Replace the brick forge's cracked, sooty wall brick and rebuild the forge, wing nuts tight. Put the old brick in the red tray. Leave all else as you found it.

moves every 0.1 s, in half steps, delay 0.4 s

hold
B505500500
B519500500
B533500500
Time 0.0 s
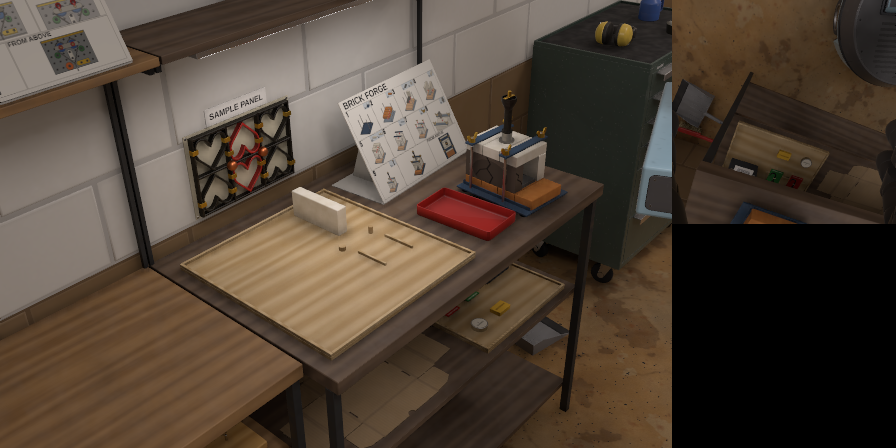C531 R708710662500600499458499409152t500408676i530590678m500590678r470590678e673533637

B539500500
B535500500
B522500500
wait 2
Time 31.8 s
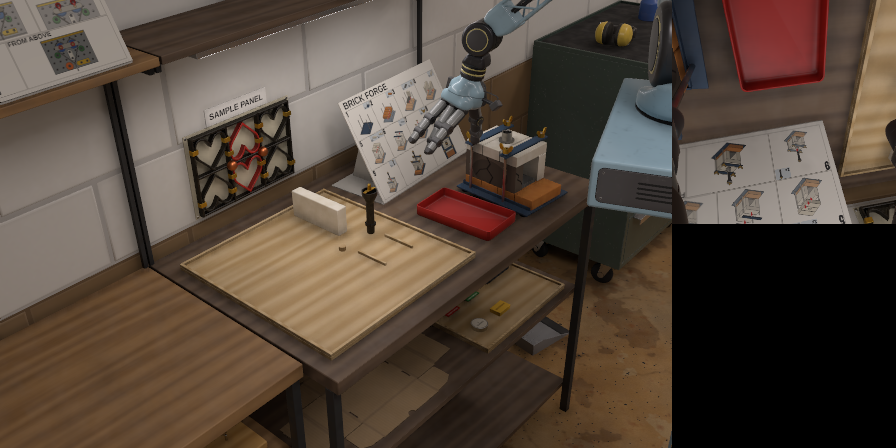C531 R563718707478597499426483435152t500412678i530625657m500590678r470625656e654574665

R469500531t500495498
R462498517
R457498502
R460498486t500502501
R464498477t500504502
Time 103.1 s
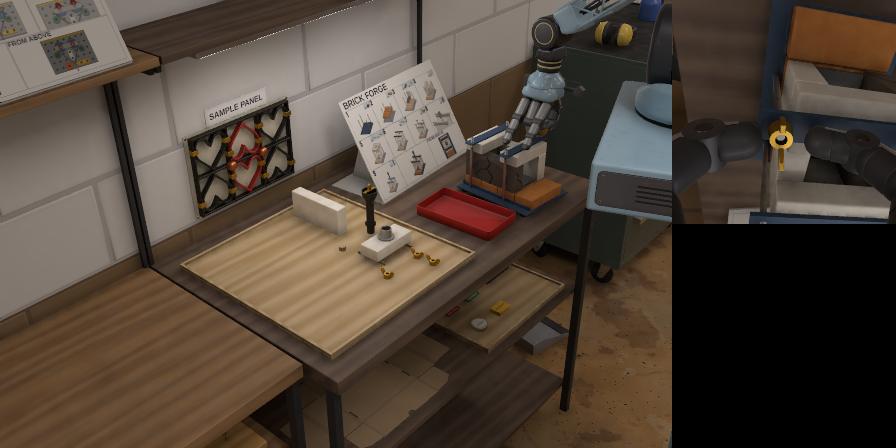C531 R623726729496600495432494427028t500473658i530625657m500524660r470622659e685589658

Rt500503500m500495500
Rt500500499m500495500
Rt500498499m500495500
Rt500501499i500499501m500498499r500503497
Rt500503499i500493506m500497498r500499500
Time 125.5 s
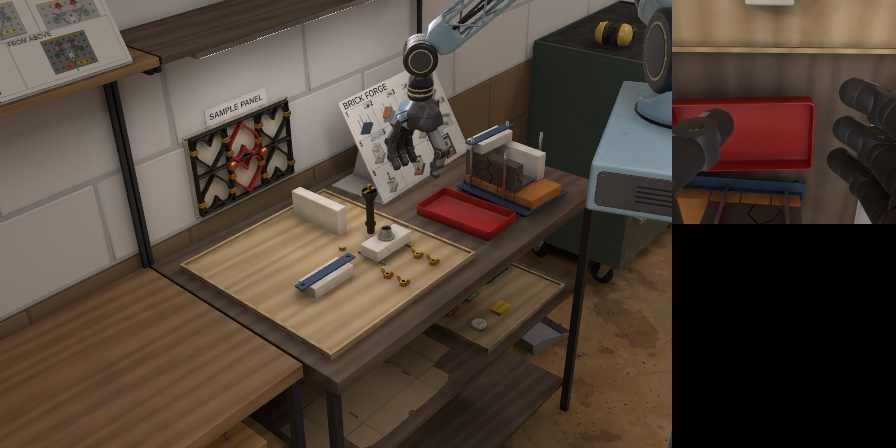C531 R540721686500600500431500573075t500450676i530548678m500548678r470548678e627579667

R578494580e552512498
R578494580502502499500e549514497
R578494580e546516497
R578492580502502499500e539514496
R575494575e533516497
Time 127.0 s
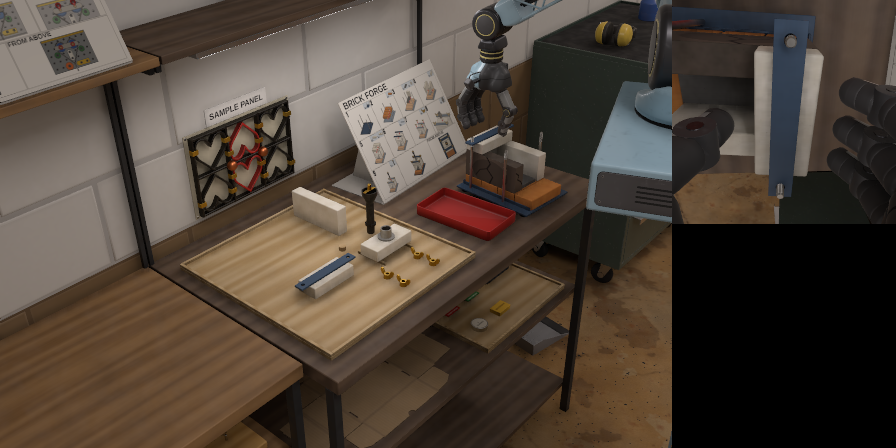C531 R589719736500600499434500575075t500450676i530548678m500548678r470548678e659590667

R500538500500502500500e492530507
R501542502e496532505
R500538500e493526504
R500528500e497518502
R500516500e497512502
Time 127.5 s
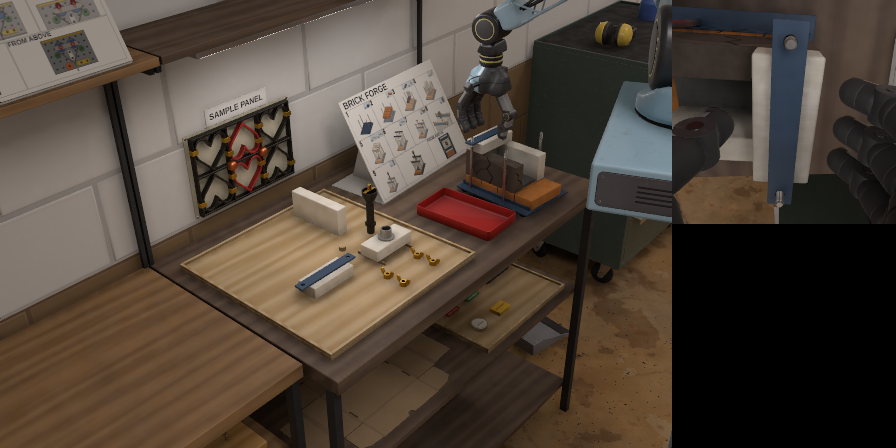C531 R589723737500600500434500575075t500450676i530548678m500548678r470548678e658592667

Re502502499
hold
hold
Rt500502500i500498500m500498500r500498500
Rt500505500i500495500m500495500r500495500
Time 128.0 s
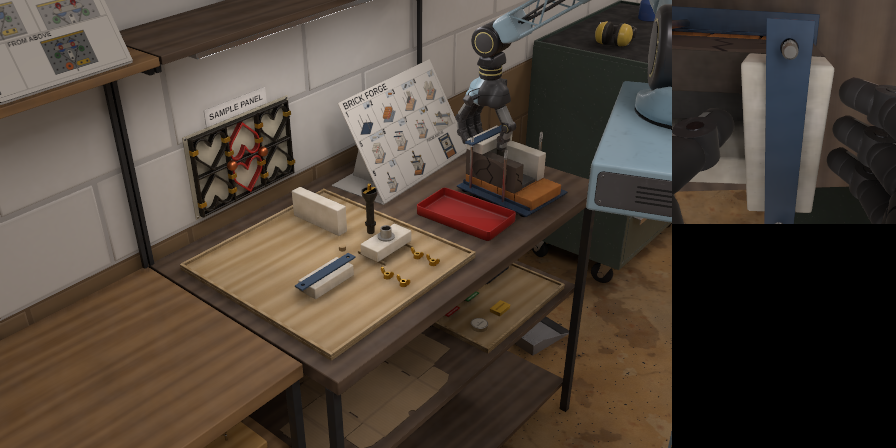C531 R589731737500600499435500576075t500450676i530548678m500548678r470548678e657598668

hold
Rt500505500i500495500m500495500r500495500
Rt500505500i500495500m500495500r500495500
Rt500505500i500495500m500495500r500495500
Rt500505500i500495500m500495500r500495500
Rt500505500i500495500m500495500r500495500
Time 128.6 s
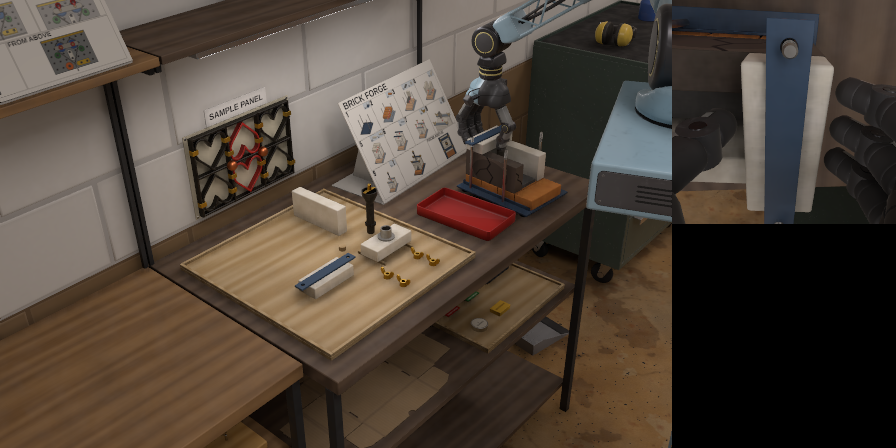C531 R589730737500600500435500576068t500453676i530544678m500544678r470544678e657598668

Rt500505500i500495500m500495500r500495500
Rt500505500i500495500m500494500r500495500
Rt500504499i500498499m500498499r500498499
Rt500515496i500493498m500493498r500493498
Rt500525493i500488497m500488497r500488497
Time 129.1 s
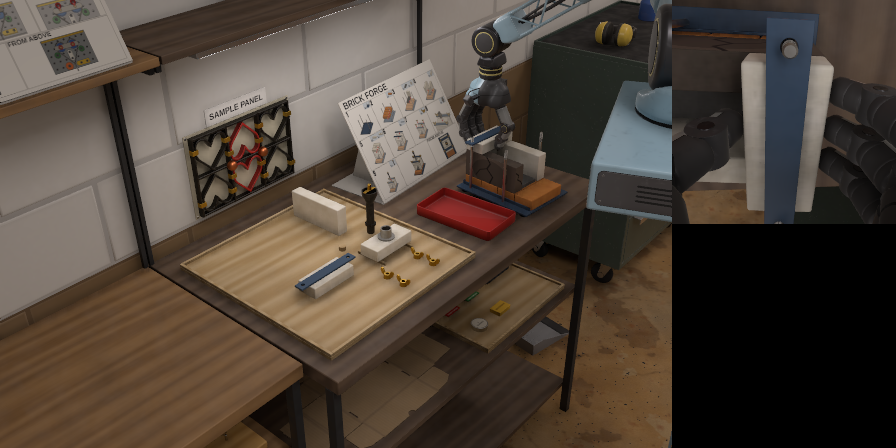C531 R589730737500600500435500576056t500459676i530538678m500538678r470538678e657598668

Rt500527492i500486497m500486497r500486497
R499496498t500527492i500485497m500485497r500485497
R500488500
R500480500
R500474500
R501468497
R499456498e510472494
R498440497e509466495
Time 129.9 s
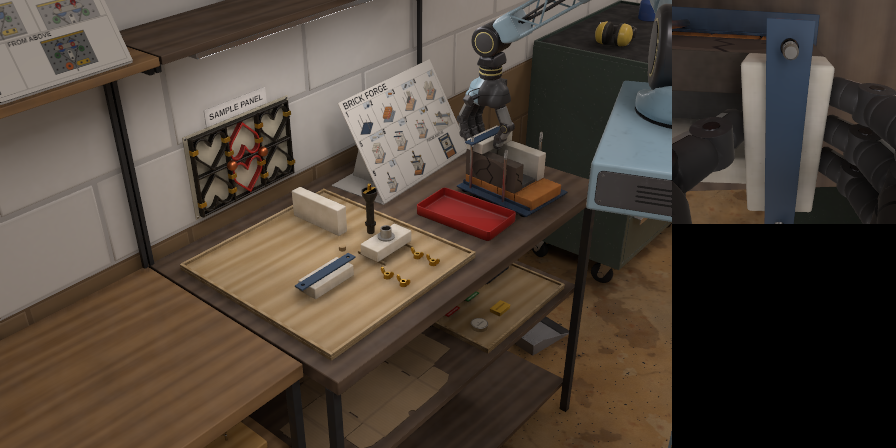C531 R589730737500600500435500576050t500462676i530536678m500536678r470536678e657598668

R491426484e508448491
R478420466e505434488
R459438440499498498500e500442488
R445466421499498498500
R440494412
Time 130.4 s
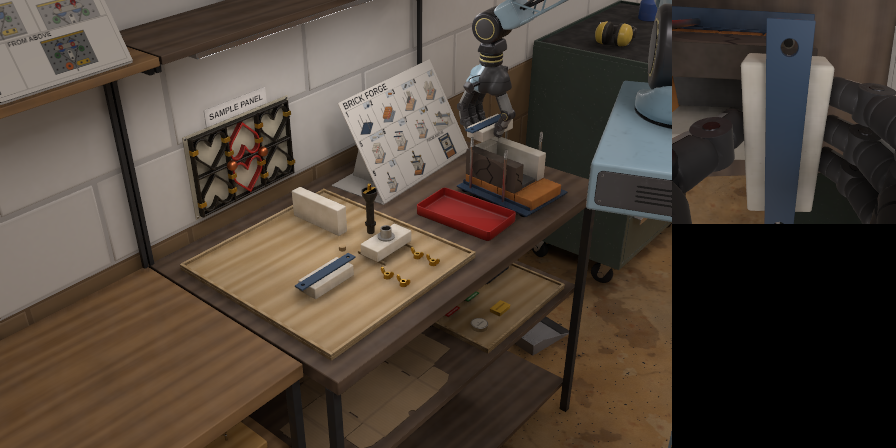C531 R589718736500600500435500576050t500462676i530536678m500536678r470536678e660587666

R439510410500498500500e472476500
R440522407e470492503
R440526412e464494505
R440530412498498501500e457496506
R440530412e453498506
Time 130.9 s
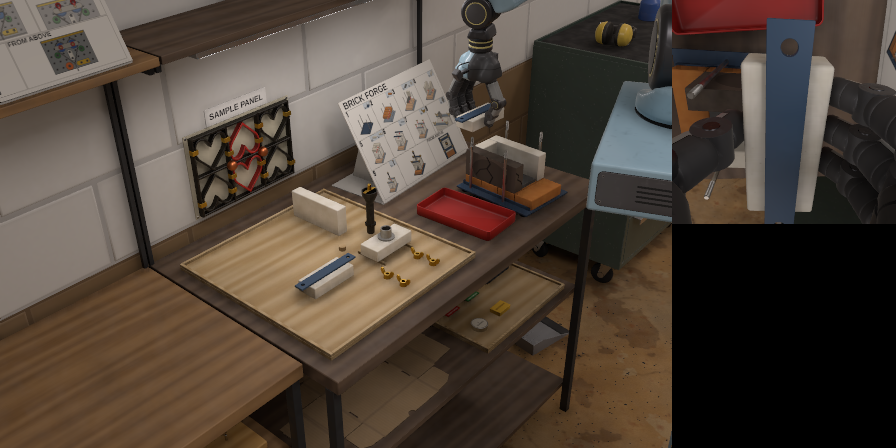C531 R578707720500600500434500575050t500463676i530536678m500536678r470536678e657575664

R440530412e448504506
R440530412500498500500e444506507
R442530411e441508506
R442530411500498500500e436508504
R440530412498498501500e433514504
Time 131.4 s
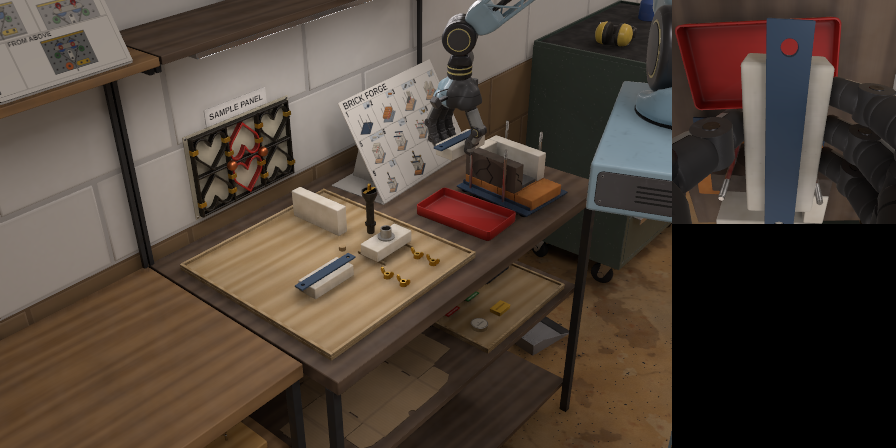C531 R561715696500600500433500574050t500462676i530536678m500536678r470536678e647574665

R440528412498498501500e432516502
R442530411500498500500e428518500
R442530411500498500500e425520497
R440530412500498500500e424522495
R440528412500498500500e423526494
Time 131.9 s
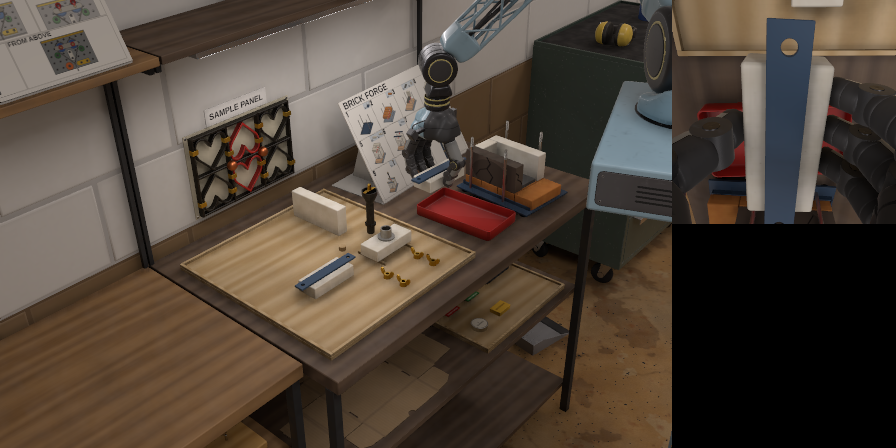C531 R545724672500600500432500573050t500462676i530536678m500536678r470536678e630576666

R440530412500498500500e421526490
R441530414e421530487
R441530414500498500500e422534485
R442530411e423536482
R442530411500498500500e420536477
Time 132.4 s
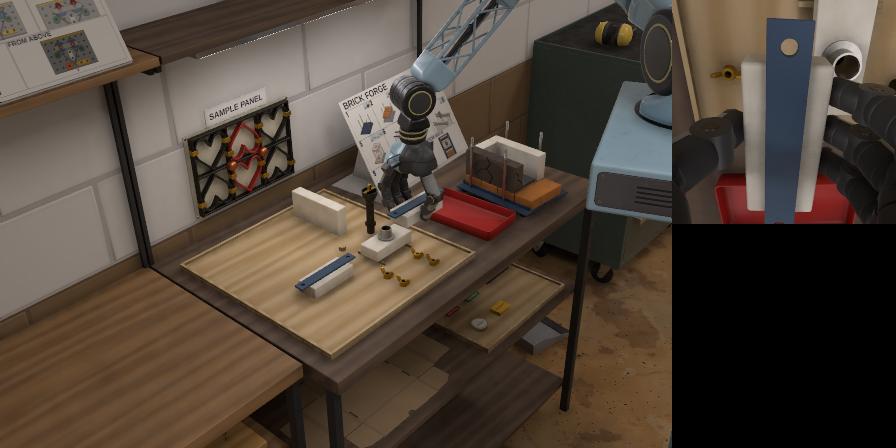C531 R528734645500600500431500572050t500462676i530536678m500536678r470536678e605584665

R442530411e420534472
R440528412501498502500e423536470
R443528413e423540466
R447528424500498500500e433538467
R459530436498498501500
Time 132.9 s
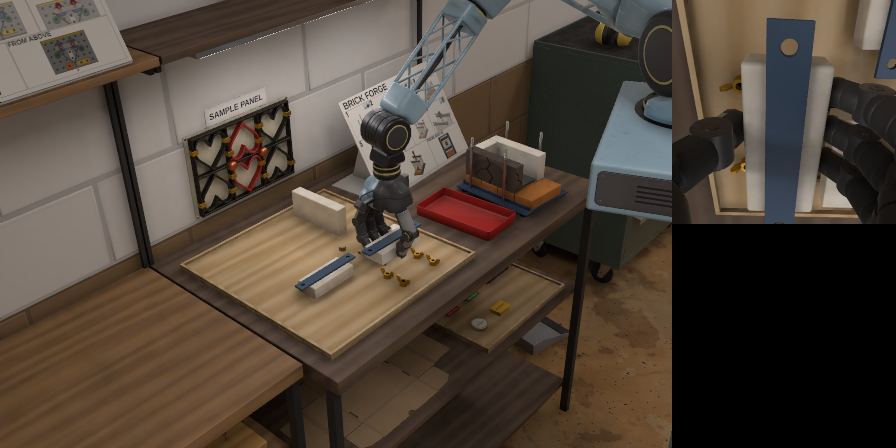C531 R513742623501600500430501571050t500462676i530536678m500536678r470536678e587592661

R473532460
R489534481
R497530495
R500522500
R501510502
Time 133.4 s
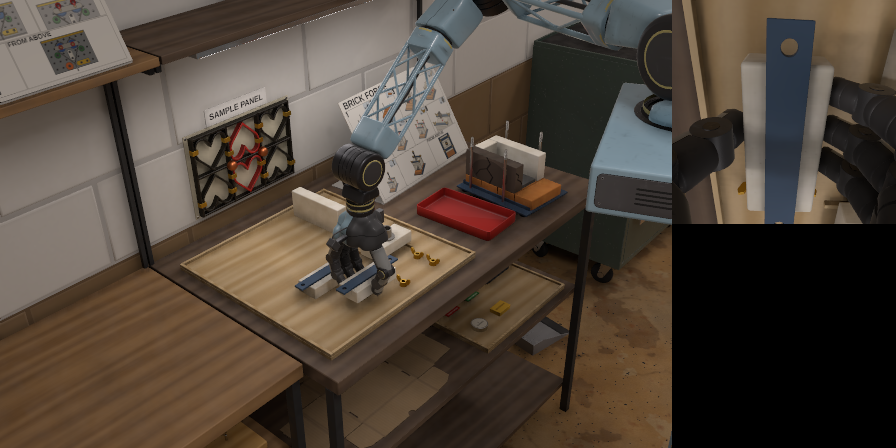C531 R499751602501600500429501570050t500462676i530536678m500536678r470536678e568603652

hold
hold
R500502500t500520495i500489498m500488498r500489498
Rt500507498i500496499m500496499r500496499
Rt500499500i500501500m500501500r500501500
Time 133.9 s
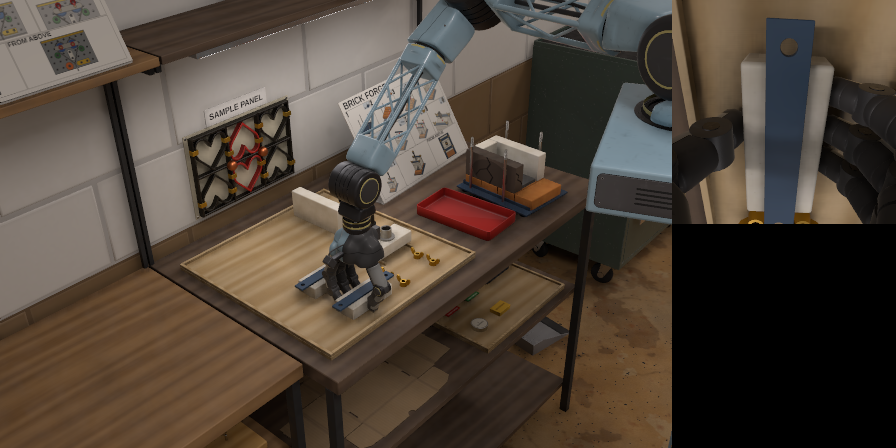C531 R497758599500600500429500570050t500462676i530536678m500536678r470536678e564608649

hold
Ri500501500m500501500r500501500
Rt500499500i500501500m500501500r500501500
Rt500498500i500503500m500503500r500503500
Rt500493500i500507500m500508500r500507500
Rt500489500i500510500m500510500r500510500
Rm500509500
Rt500494500m500506500
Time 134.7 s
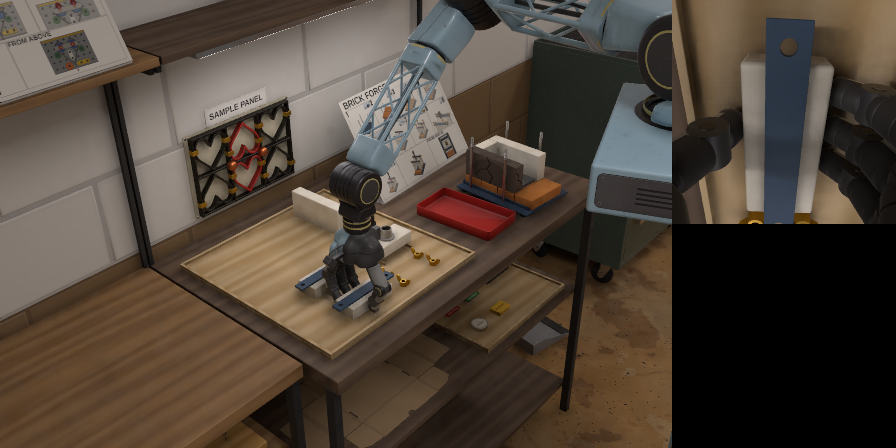C531 R497758599500600500429500570055t500459676i530538678m500538678r470538678e564608649

Rt500498500m500502500
R500496500
R500482500e507490505
R501462502
R505444504500498500500e514458508
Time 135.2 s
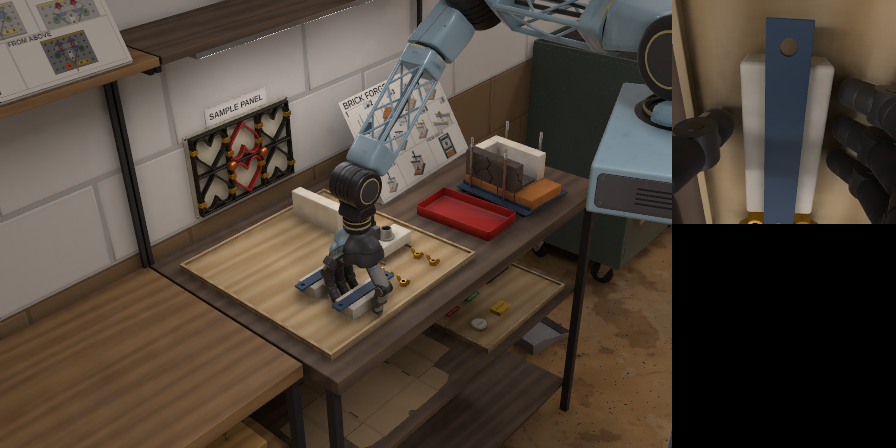C531 R497759599500600500429500570075t500450676i530547678m500548678r470547678e564608649

R509434508500496500500e523448512
R525434532500488500500e541444520
R547446558500480500500e563444529
R561460578500474500500e577450534
R568474586499470498500e582462534
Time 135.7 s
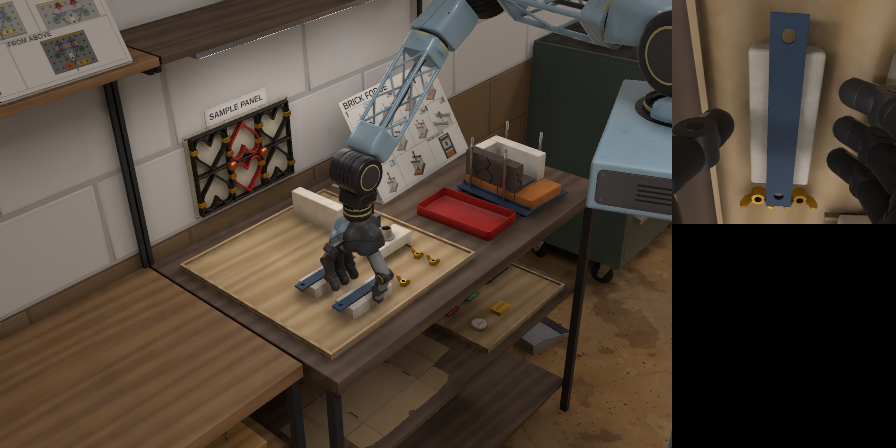C531 R498749600500600500428500569075t500450676i530548678m500548678r470548678e566603651

R568482588499468498500e579468529
R568486586500470500500e582470527
R568484588500470500500e582472522
R570484587501470497500e580474519
R568484588502470499500e581474516
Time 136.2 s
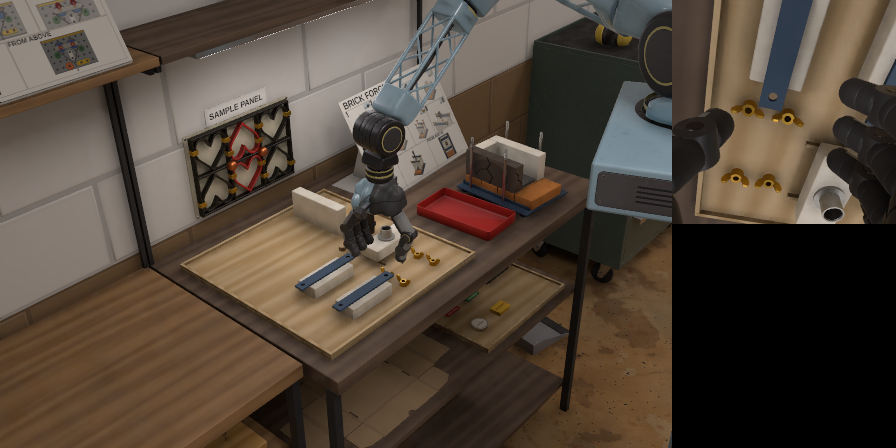C531 R512737618500600500414500551075t500450676i530548678m500548678r470548678e583589658

R568484586500470500500e581476513
R570484587500470500500e582482511
R568484588500470500500e580482507
R568484588500470500500e578486504
R568484586502470499500e577490502
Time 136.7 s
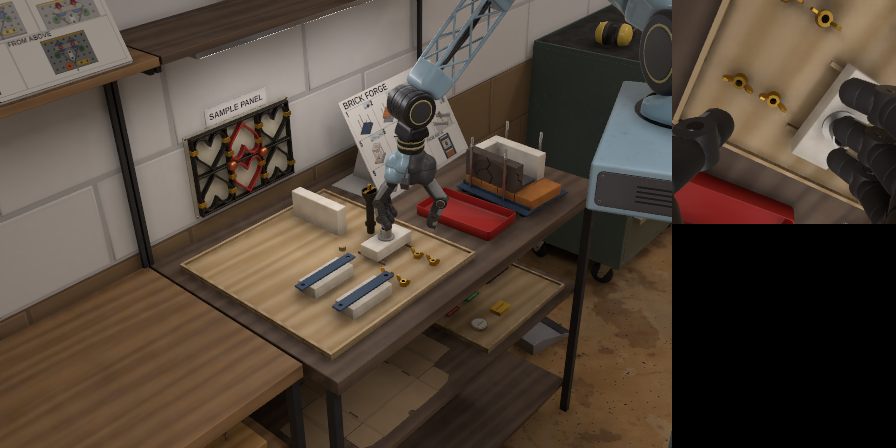C531 R530733642499600500403499524075t500450676i530548678m500548678r470548678e606581664

R568484586502468499500e574496501
R568482588500468500500e578496499
R568484588500470500500e574498497
R568484588502470499500e569502495
R568484586502470499500e566506495
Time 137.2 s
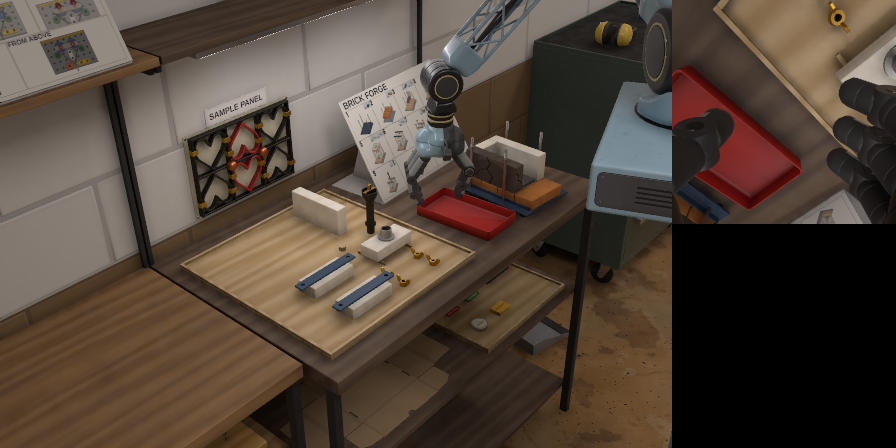C531 R549729666499600500400499495075t500450676i530548678m500548678r470548678e628576666

R568484586500470500500e563508494
R568484588500470500500e561512493
R568484588502470499500e556516493
R568486586502468499500e552520494
R568492583502470499500e547524494
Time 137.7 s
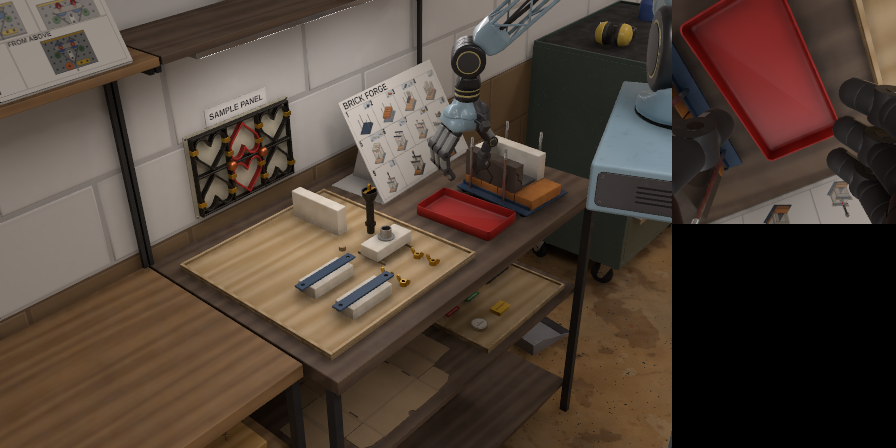C531 R569724692499600499407499463075t500450676i530548678m500548678r470548678e652577665

R559510575500474500500e536536498
R546528561500480500500e520542502
R527538535502488499500e505534504
R509536511e496524505
R500520500
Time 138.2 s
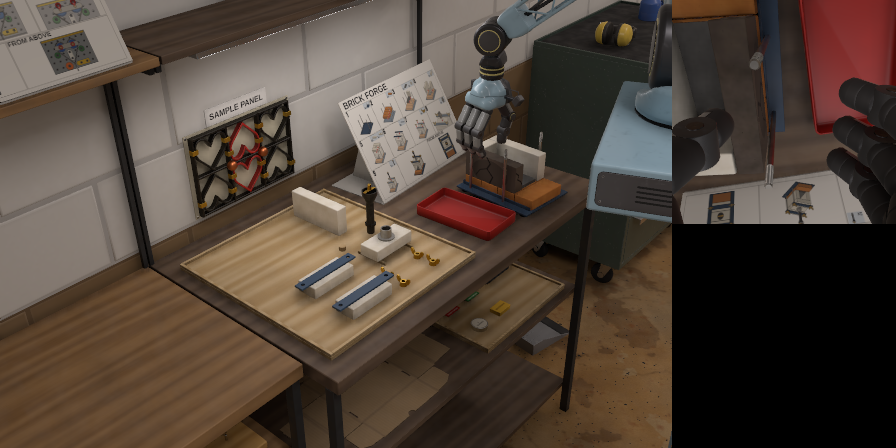C531 R586721713499600499419499441075t500450676i530548678m500548678r470548678e664582664

hold
R500500500
hold
R499502498t500502500i500498500m500498500r500498500
R499510498t500505500i500495500m500495500r500495500
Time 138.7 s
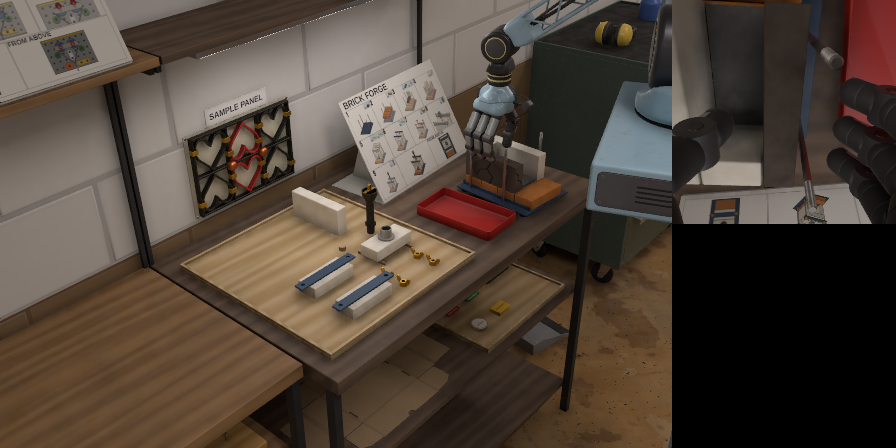C531 R591729720499600499424499435075t500450676i530548678m500548678r470548678e666591665

R500522500
R500532500t500505500i500495500m500495500r500495500
R500536500t500505500i500495500m500495500r500495500
R499532498t500503500i500499500m500498500r500499500e499526503
R500524500t500512498i500494499m500494499r500494499
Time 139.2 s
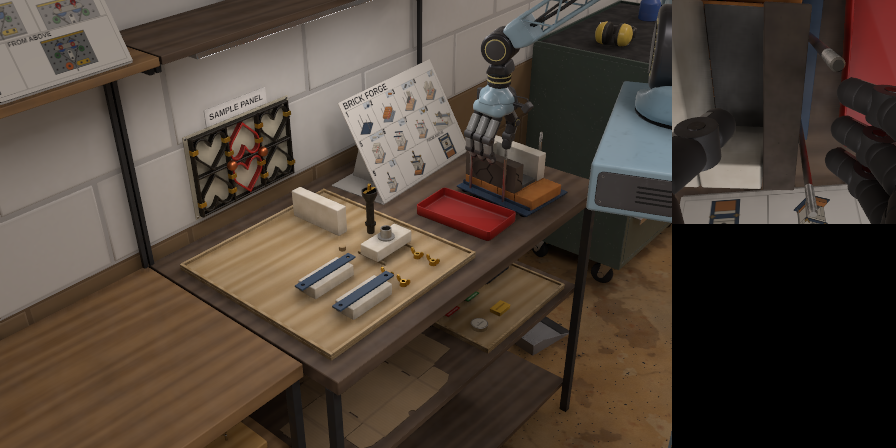C531 R591731720499600499424499435069t500453676i530544678m500545678r470544678e666592665

R500514500t500502500i500499500m500498500r500499500
Rt500508499i500495500m500495500r500495500
Rt500497501i500501501m500501501r500501501
Rm500501500
Rt500500501i500499500m500499500r500499500
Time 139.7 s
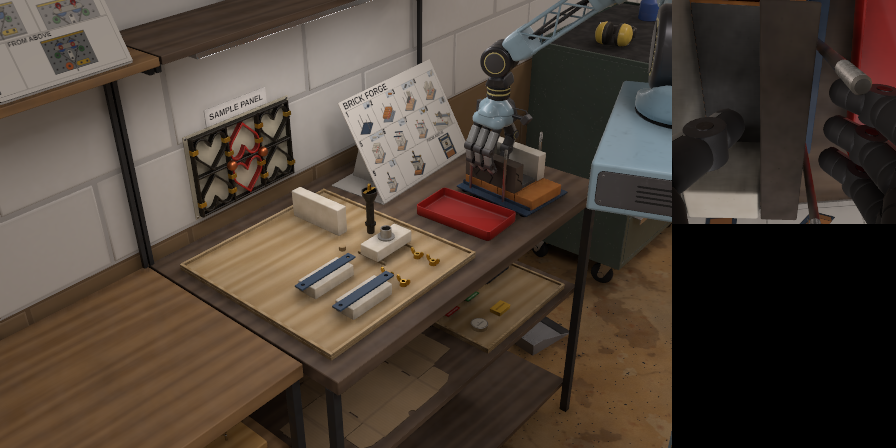C531 R591739720499600499424499435056t500460675i530539678m500540678r470540677e665597666

Rt500504500i500495500m500495500r500495500
Rt500505500
Rt500505500i500495500m500495500r500495500
Rt500505500i500495500m500495500r500495500
Rt500505500i500495500m500495500r500495500
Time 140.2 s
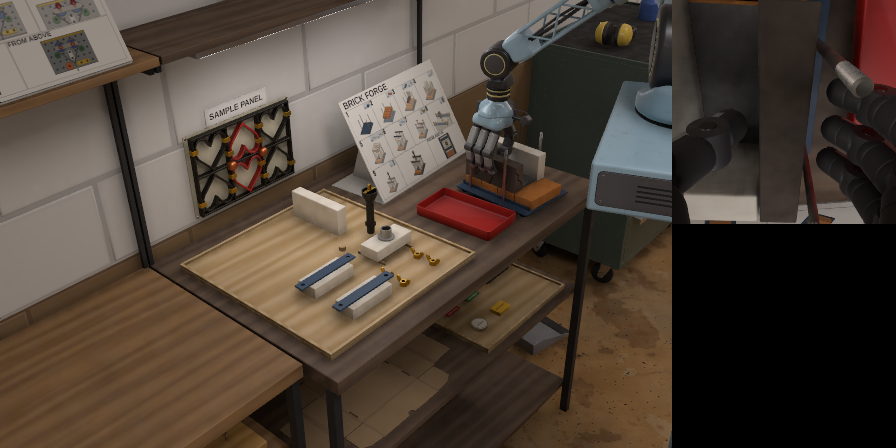C531 R591739720499600499424499435055t500460676i530538678m500538678r470538678e664598666

Rt500505500i500495500m500495500r500495500
Rt500505500i500495500m500495500r500495500
Rt500505500i500495500m500495500r500495500
Rt500505500i500495500m500495500r500495500
Rt500500501i500495500m500495500r500495500
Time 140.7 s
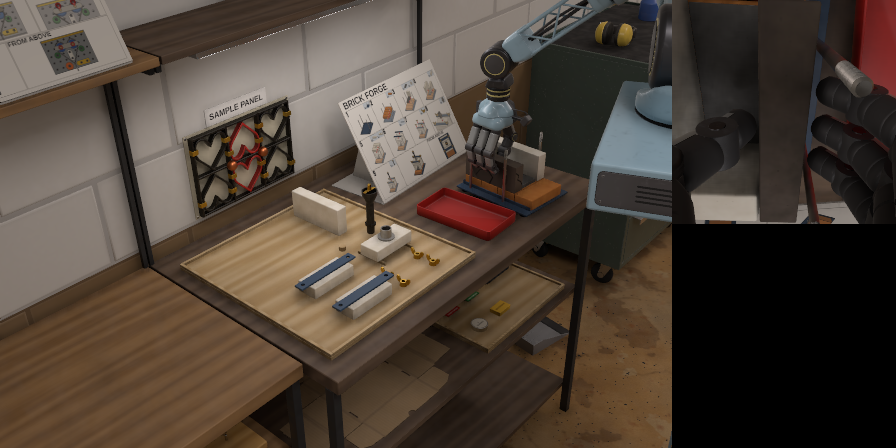C531 R591739720499600499424499435038t500468676i530530678m500530678r470530678e664598666

Rt500499500i500495500m500495500r500495500
Rt500505498i500498499m500498499r500498499
Rt500516495i500494498m500494498r500494498
Rt500526490i500490496m500490496r500490496
Rt500528489i500487496m500487496r500487496
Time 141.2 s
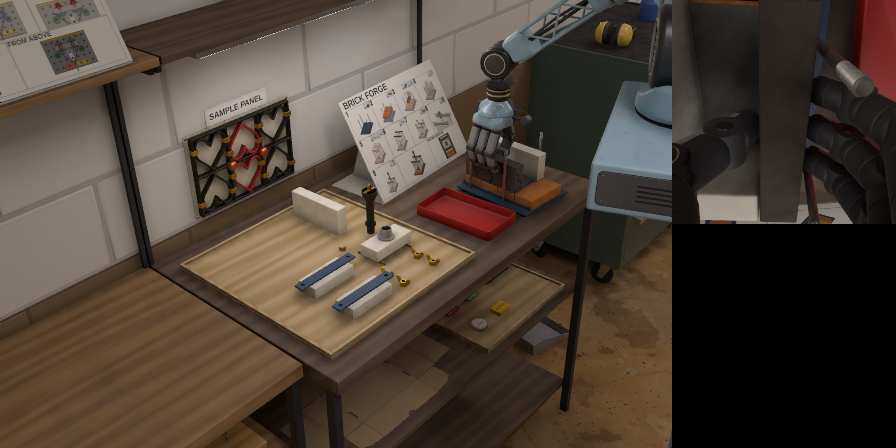C531 R591739720499600499424499435030t500471676i530524678m500524678r470524678e664598666

R500498500i500486495m500486495r500486495
R500486500
R500472500
R500454500
R499438498e514464492
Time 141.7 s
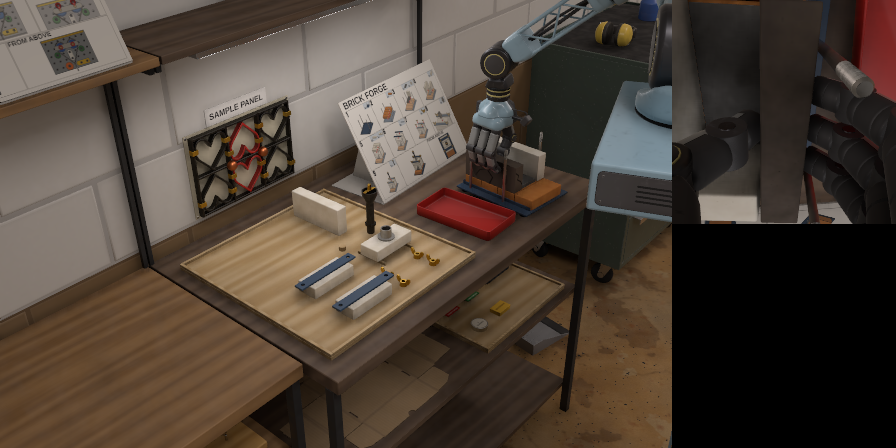C531 R591739720499600499424499435026t500474675i530523678m500524678r470524678e664598666

R500420500
R502410499
R499400498e513434483
R497400495500498500500e517440481
R490408487e511444482
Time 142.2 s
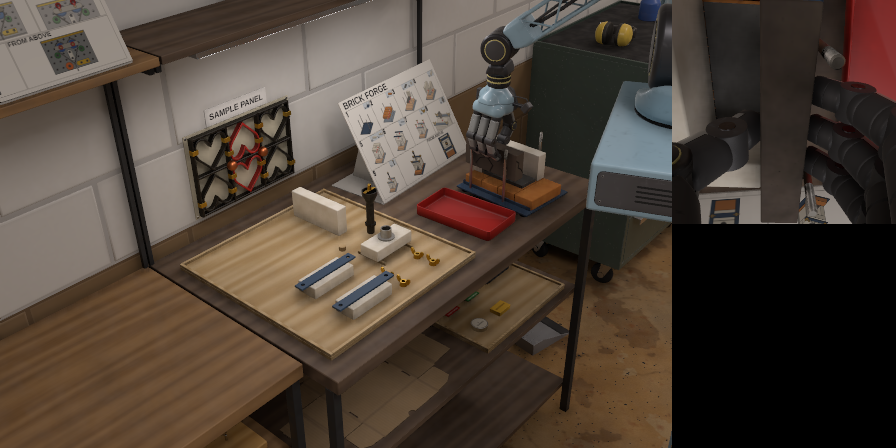C531 R591728720499600499424499435026t500474675i530523678m500523678r470524678e666591665

R479426475498498501500
R464464456498494501500
R452502444499492498500
R448534438499494498500e468506512
R445554437500494500500e468524516
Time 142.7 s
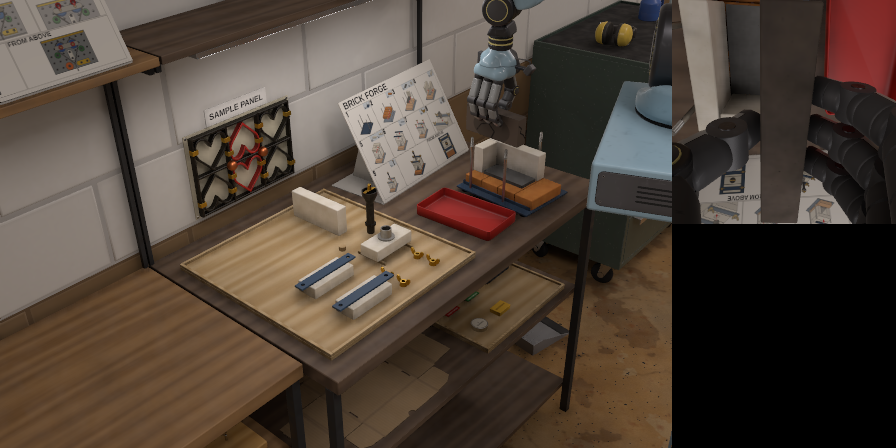C531 R589701717499600500425499434026t500474675i530523678m500523678r470524678e670572660

R451568438498492501500e461534520
R453572442498492501500e461536520
R457578449500494500500e459544521
R465584455500496500500e456550520
R476582470500496500500e466552517
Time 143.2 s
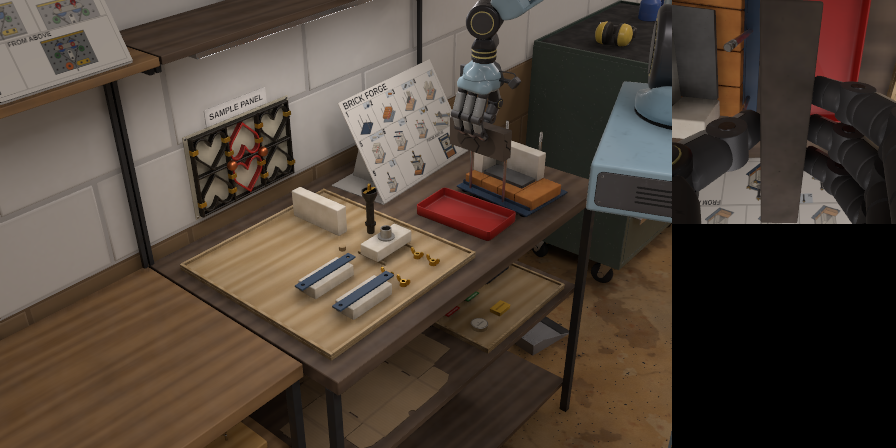C531 R577709702500600499429499430026t500474675i530523678m500523678r470524678e663572661

R486574483e477550513
R495556491
R498536497501500502500
R502516499
hold
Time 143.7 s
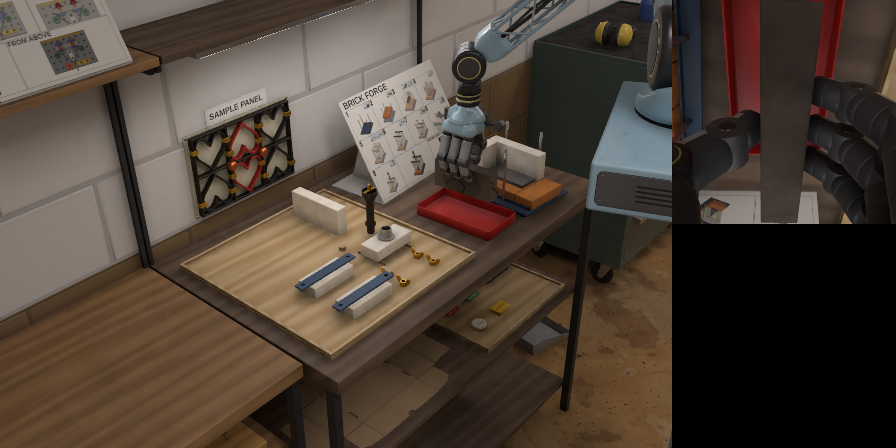C531 R567732691500600499433499426026t500474675i530523678m500523678r470524678e652585667

R500496500
hold
R500500500
R500512500
R500524500
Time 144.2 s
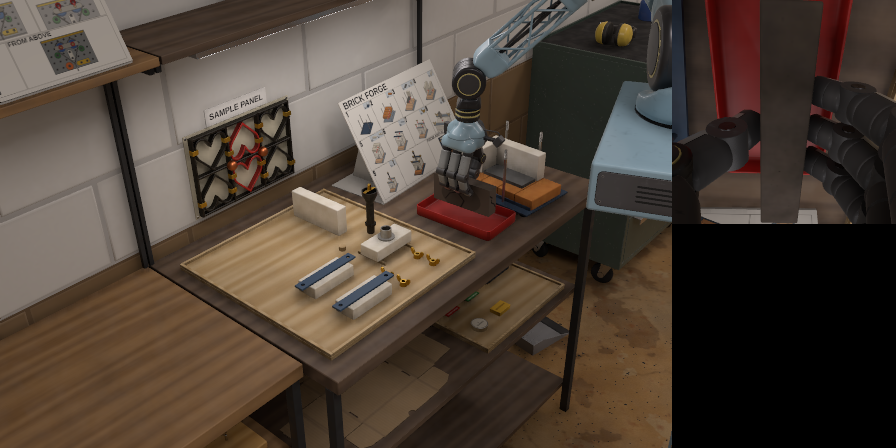C531 R567739691499600499433499426026t500474675i530523678m500523678r470524678e650591668

R499534498e498530504
R499536498
R502530499
R500520500
R500510500
hold
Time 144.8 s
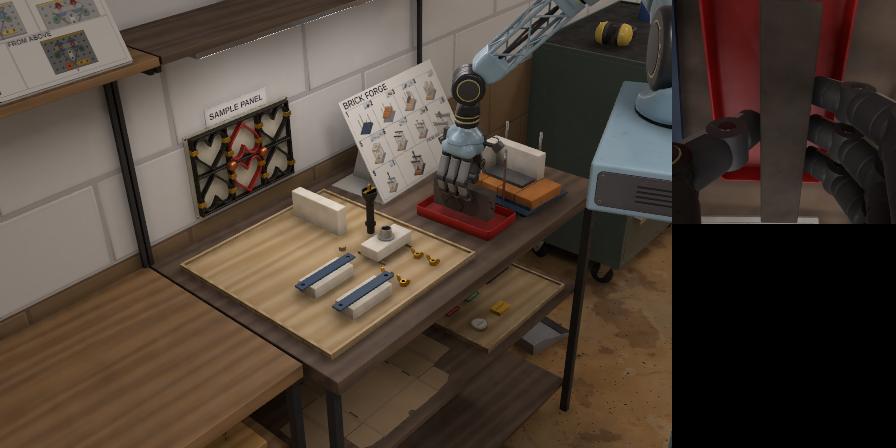C531 R567744691499600499433499426026t500474675i530523678m500523678r470524678e649595669

hold
R500502500t500513496i500493498m500493498r500493498
Rt500499500i500499500m500499500r500499500
Ri500501500m500501500r500501500
hold
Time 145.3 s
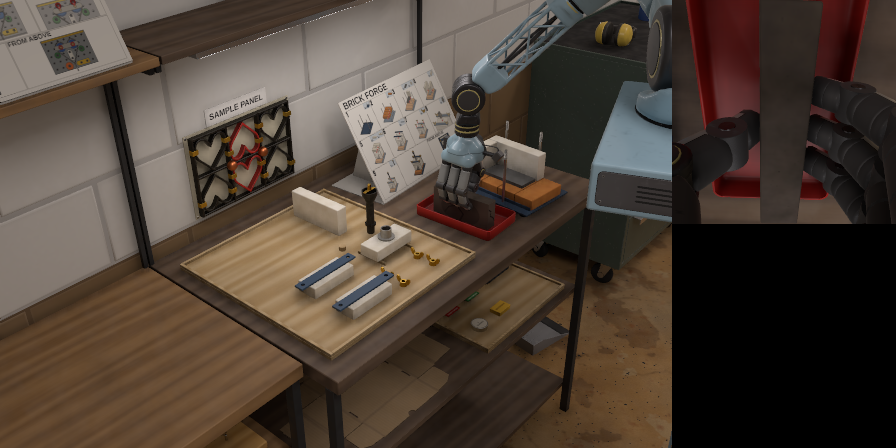C531 R567749691499600499433499426026t500474675i530523678m500523678r470523678e647599669

Rt500500499i500501500m500501500r500501500
Rt500499500i500501500m500501500r500501500
Rt500495500i500505500m500505500r500505500
Rt500491500i500511500m500510500r500510500
Rt500487500i500512500m500512500r500512500
Ri500511500m500511500r500511500
Ri500506500r500506500
Rm500503500r500503500
hold
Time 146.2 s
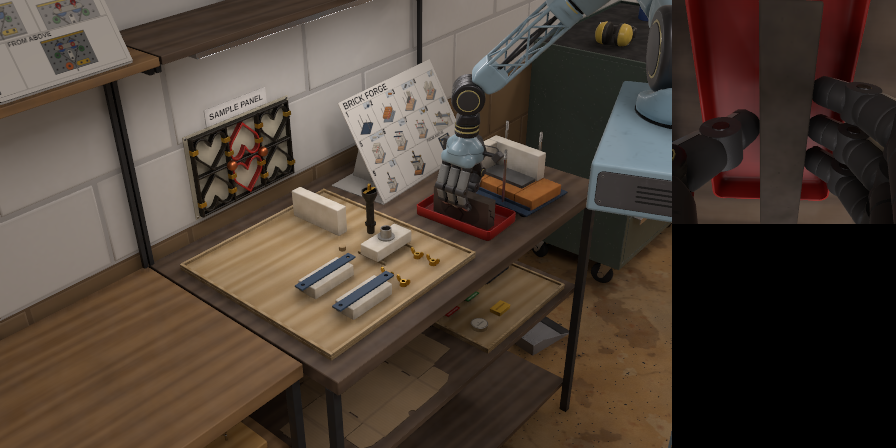C531 R567749691499600499433499426041t500467676i530531678m500531678r470531678e647599669

hold
R500490500
R500474500
R499452498e511468496
R495432496e517456493
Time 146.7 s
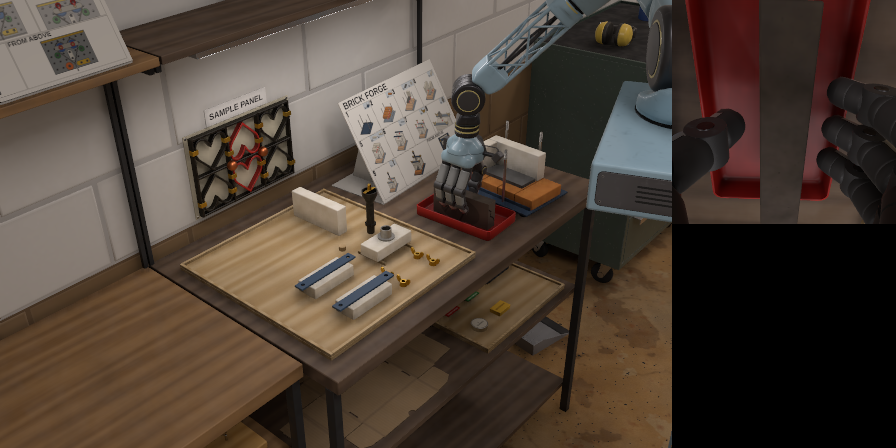C531 R567749691499600499433499426058t500458675i530539678m500539678r470539678e647599669

R475424496e499450494
R443428493e473458497
R417442492499502498500e450474501
R403460491e433492504
R396474488e424502504
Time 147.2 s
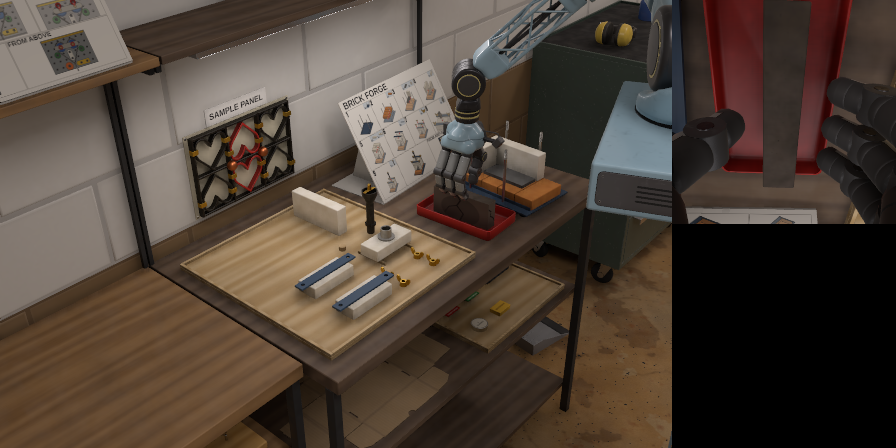C531 R566737690499600500433499426058t500458675i530539678m500539678r470539678e649592668

R392482488500502500500e414510503
R390486489e415514500
R392486488e416516498
R392486488501502502500e416516495
R392486488e414518491
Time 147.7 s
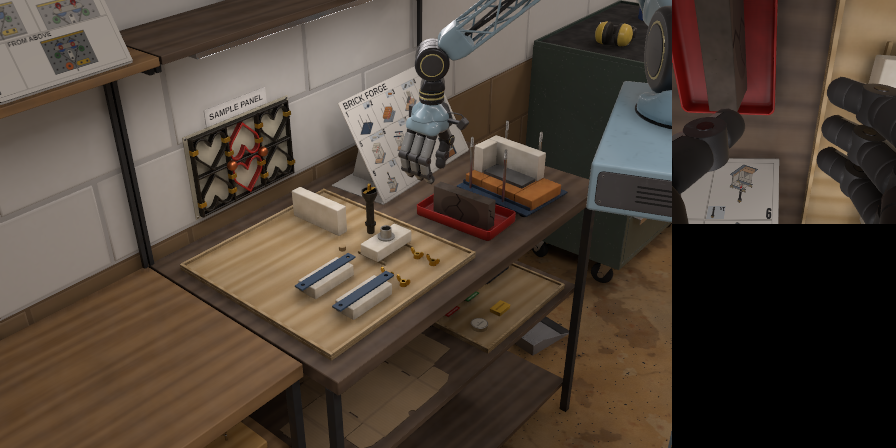C531 R542725688500600499432499427058t500458675i530539678m500539678r470539678e635586669

R392488488500502500500e414520487
R393488490500502500500e415524484
R393496490e413530481
R392506493501502502500e410534475
R406524496e416542474
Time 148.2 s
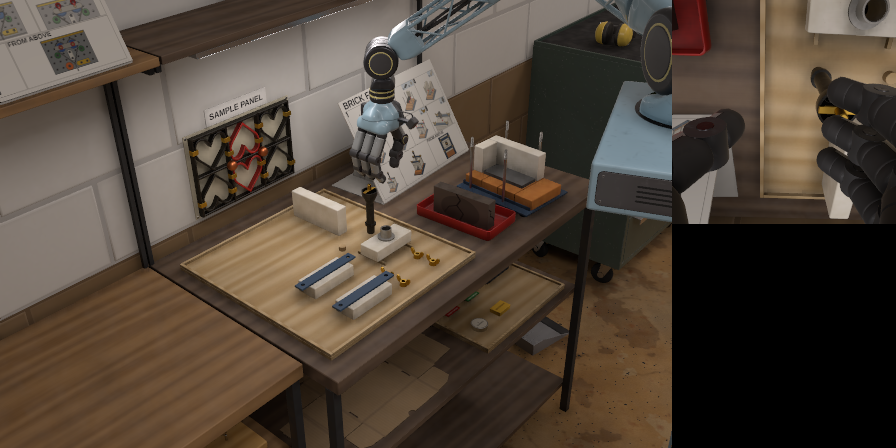C531 R512721685500600499430499428058t500458675i530539678m500539678r470539678e612590667

R428546502e433554476
R456554507e452552484
R480548509
R493530508
R501514502
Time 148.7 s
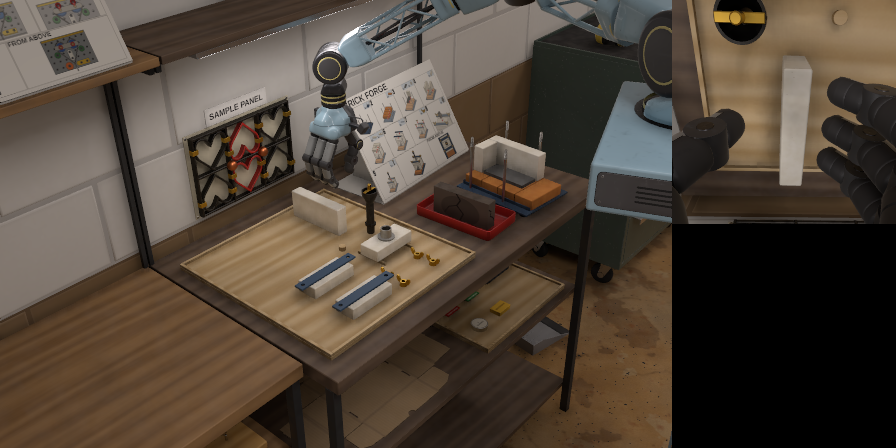C531 R485724683500600498429499429058t500458675i530539678m500539678r470539678e587600661

hold
hold
hold
R490506510
R479516519
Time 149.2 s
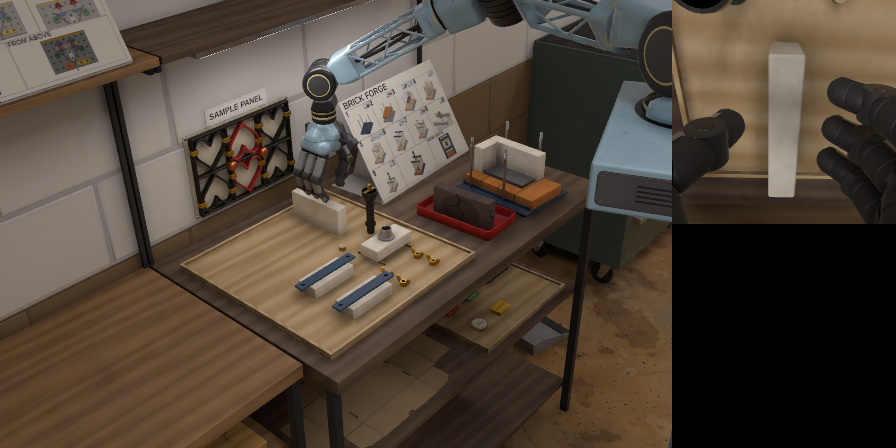C531 R480733684500600499429499429058t500458675i530539678m500539678r470539678e579609658

R468528525500498500500
R466536529
R477542520e471554477
R489546509503498501500
R499542503
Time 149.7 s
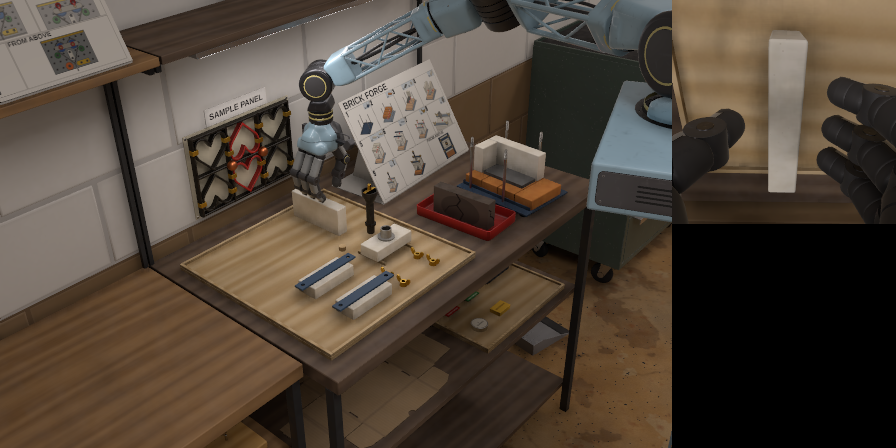C531 R477735687499600499430499429058t500458675i530539678m500539678r470539678e577612657

R500532500
R500518500
R500506500
hold
hold
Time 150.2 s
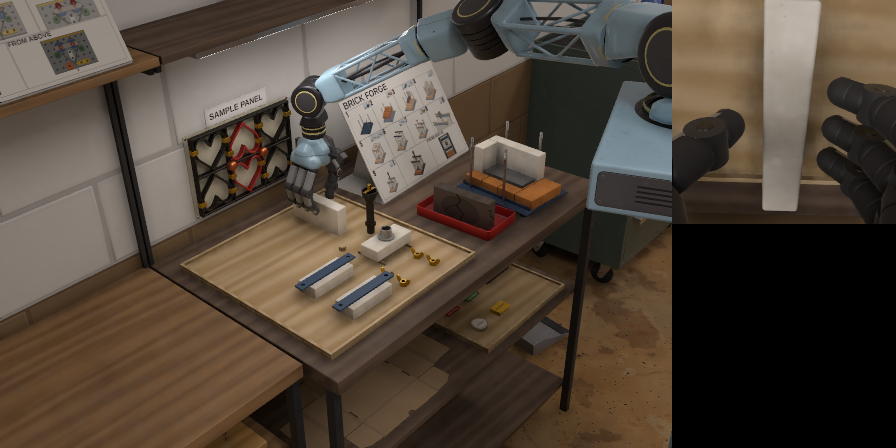C531 R473746691500600499431499428058t500458675i530539678m500539678r470539678e569625651

Rt500501500i500498500m500498500r500498500
Rt500504500i500495500m500495500r500495500
hold
Rt500504500i500495500m500495500r500495500
Rt500504500i500495500m500495500r500495500
Rt500504500i500495500m500495500r500495500
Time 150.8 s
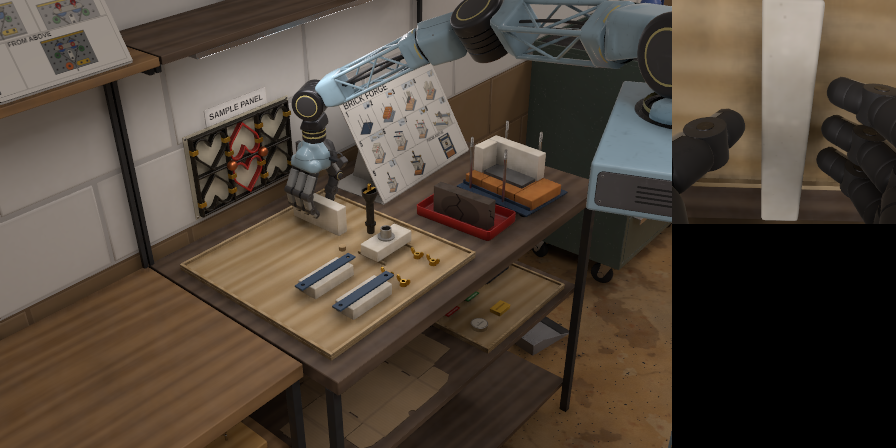C531 R473748691499600499431499428057t500458675i530539678m500539678r470539678e569626651

Rt500504500i500495500m500495500r500495500
Rt500504500i500495500m500495500r500495500
Rt500504500i500495500m500495500r500495500
Rt500504500i500495500m500495500r500495500
Rt500504500i500495500m500495500r500495500
